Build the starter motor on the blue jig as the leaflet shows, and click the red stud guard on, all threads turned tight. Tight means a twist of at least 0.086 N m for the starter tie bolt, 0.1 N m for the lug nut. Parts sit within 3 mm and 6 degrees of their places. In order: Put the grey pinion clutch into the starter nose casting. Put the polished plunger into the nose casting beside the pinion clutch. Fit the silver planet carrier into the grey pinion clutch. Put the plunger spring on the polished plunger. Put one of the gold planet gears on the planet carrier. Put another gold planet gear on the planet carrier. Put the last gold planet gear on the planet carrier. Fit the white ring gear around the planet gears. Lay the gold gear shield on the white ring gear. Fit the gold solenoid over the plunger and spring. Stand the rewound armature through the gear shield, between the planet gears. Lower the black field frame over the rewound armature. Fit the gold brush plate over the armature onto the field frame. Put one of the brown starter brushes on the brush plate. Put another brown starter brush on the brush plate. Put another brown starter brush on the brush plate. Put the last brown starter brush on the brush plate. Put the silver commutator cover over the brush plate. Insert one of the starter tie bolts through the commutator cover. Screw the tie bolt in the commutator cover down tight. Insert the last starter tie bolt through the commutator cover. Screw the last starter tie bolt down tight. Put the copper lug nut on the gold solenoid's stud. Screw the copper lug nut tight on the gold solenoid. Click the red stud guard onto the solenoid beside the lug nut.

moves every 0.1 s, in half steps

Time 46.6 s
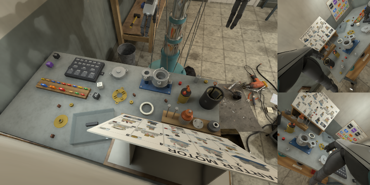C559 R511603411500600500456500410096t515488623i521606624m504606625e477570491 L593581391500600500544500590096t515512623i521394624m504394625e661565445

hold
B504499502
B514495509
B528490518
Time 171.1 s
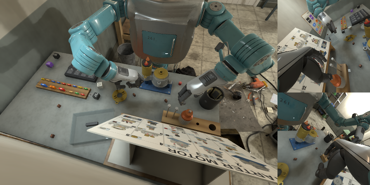C559 R487617329500600500599500515019t517523607i517570608m506544574e436591383 L545611311498600500592502539043t515482624i524424625m506424625e615605350

L530538458498496501500
L514530479
L504514491
L501504497499498498500
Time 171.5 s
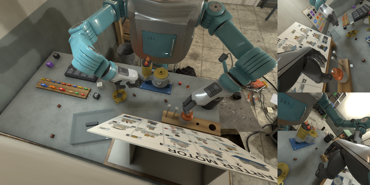C559 R487617329500600500599500515019t517523607i517570608m506544574e436591383 L548616306497600499592503540044t515483624i524424625m506424625e618608352

hold
hold
L499508503
L499522503
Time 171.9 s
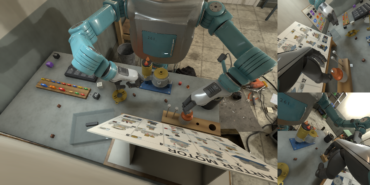C559 R487617329500600500599500515019t517523607i517570608m506544574e436591383 L548617306498600499591502541044t515483624i524424625m506424625e618608352

L498536501
L500546500t500497500i500503500m500503500
L500550500t500496500i500502500m500502500
L500548500t501486498i500506499m500506498
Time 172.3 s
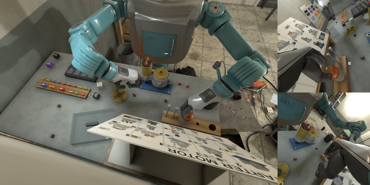C559 R487617329500600500599500515019t517523607i517570608m506544574e436591383 L548625307498600499591502541040t515481624i524426625m506426625e619613354

L500538500t500498500i500501500m500501500
L500526500t500490498i500506499m500506499
L500512500t499505501i500499500m500499501
hold
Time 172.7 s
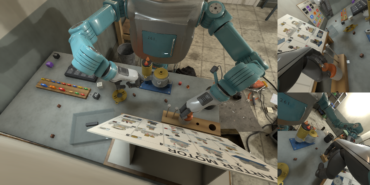C559 R487617329500600500599500515019t517523607i517570608m506544574e436591383 L548631306498600499591503541031t515475624i524429625m506429625e620616355

Lt500507501
Lt500503500
Lt500501500
Lt500494500i500503500m500505500
Lt500495500
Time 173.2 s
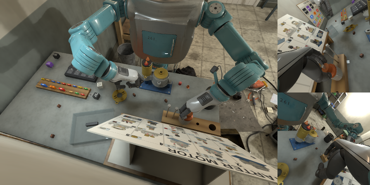C559 R487617329500600500599500515019t517523607i517570608m506544574e436591383 L548631307498600499591503541032t515477624i524429625m506430625e620616355

Lt500495500i500503500m500505500
Lt500496500i500503500m500505500
Lt500501500i500503500m500505500
Li500503501m500505500
Li500503501m500499500
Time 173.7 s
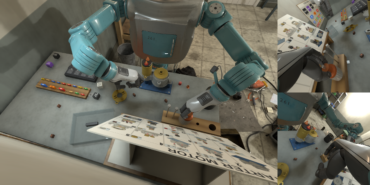C559 R487617329500600500599500515019t517523607i517570608m506544574e436591383 L548631307498600499591503541027t515476624i524433625m506435626e620616355

Li500504500
L501502502i500506500
Lt501493499i500504499m500504499
Lt502482495i499509497m500510496
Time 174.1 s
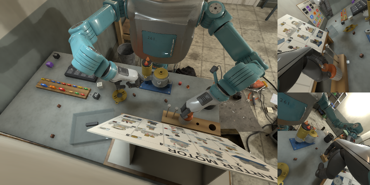C559 R487617329500600500599500515019t517523607i517570608m506544574e436591383 L548631307498600499591503541024t515475624i524436626m506435625e621616355

L500500500t502481495i498509497m500510496
Lt502479494i498511496m499510496
L500498500t502476492i498513495m499512495
L500490500t502475492m499513495
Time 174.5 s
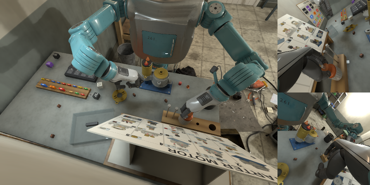C559 R487617329500600500599500515019t517523607i517570608m506544574e436591383 L548631307498600499591502541022t515473624i524437625m506436625e621616355

L500476500
L501452502499504503500t503473490i497514495
L502426508499508503500t503469488i497515494m499515493
L511408535498518501500t504466486i497517494m499517492
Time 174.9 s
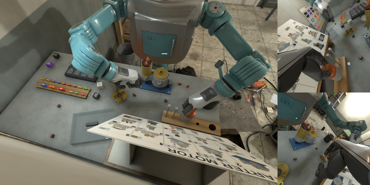C559 R487617329500600500599500515019t517523607i517570608m506544574e436591383 L548621308497600499593503537021t515473624i524437625m505436625e619613354

L523410576500536500500t504465485i497518493e521462503
R501500502 L527420610500550500500e530470510
L514432625500554500500e519478506
L491442628500554500500e498484496
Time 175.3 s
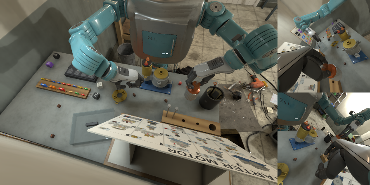C559 R487617329500600500599500515019t517523607i517570608m506544574e436591383 L552608327497600499600503509021t515472624i523437625m505436625e624606355

L468448628501554497500e473484482
L443456623501556497500e443482468
L420464612502556499500e417482459
L407476594502552499500e401484460
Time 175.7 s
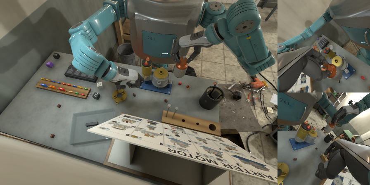C559 R487617329500600500599500515019t517523607i517570608m506544574e436591383 L540599354498600500594502465021t515472624i523437625m505436625e614603349

L405488573502546499500
L419500548503536501500t502466485m500518491
L442512527503526501500
L469516514501516502500
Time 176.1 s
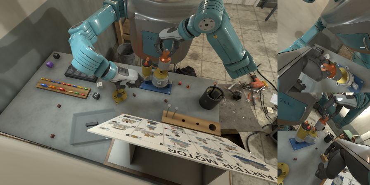C559 R487617329500600500599500515019t517523607i517570608m506544574e436591383 L525601363499600501583502444021t515472624i523437625m504436625e596602344

L488508506
L496498502500502500500
hold
hold
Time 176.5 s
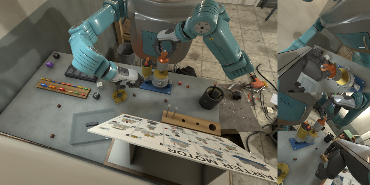C559 R487617329500600500599500515019t517523607i517570608m506544574e436591383 L524602363499600501582502443021t515472624i523437625m504436625e594603344

hold
L501494502
L500496504502500499500
L499498503
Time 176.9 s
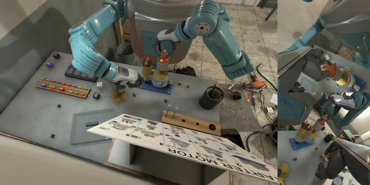C559 R487617329500600500599500515019t517523607i517570608m506544574e436591383 L524602363499600502582502443021t515472624i523437625m504436625e594603344

L499500503
L500500500
L500500500
L500500500
